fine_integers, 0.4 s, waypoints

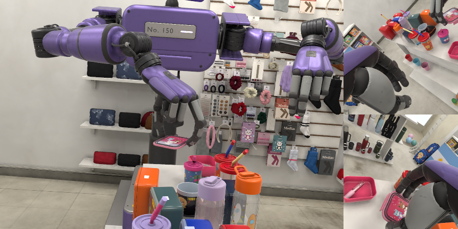R 840 45 158, -1 4 -100, 48 87 2, 90, tips 26 24 218, 42 139 220, 11 140 219, -17 75 98, -39 73 89. L 714 492 256, 0 0 -100, -94 34 0, 25, tips 26 -56 218, 41 -107 219, 11 -107 219, -17 -70 116, -38 -68 104. Camera 1954 3 455, -98 2 -20, 1 100 7
84007,4535,15773,-7795,-30186,-494,8967,2613,2363,21764,4182,13917,21968,1119,13982,21928,-1732,7550,9766,-3859,7285,8940,71419,49166,25590,-18023,25700,-44,2459,2639,-5647,21766,4146,-10731,21936,1090,-10721,21888,-1742,-7039,11574,-3770,-6798,10393

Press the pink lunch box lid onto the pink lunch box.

81374,5958,15822,-1271,-31274,-212,7482,2626,3321,21743,4117,13360,21919,1115,13660,21840,-1759,7604,9689,-3783,7274,8961,71429,49163,25573,-18024,25710,-34,2440,2646,-5627,21770,4147,-10713,21930,1086,-10635,21881,-1742,-7007,11517,-3733,-6804,10408
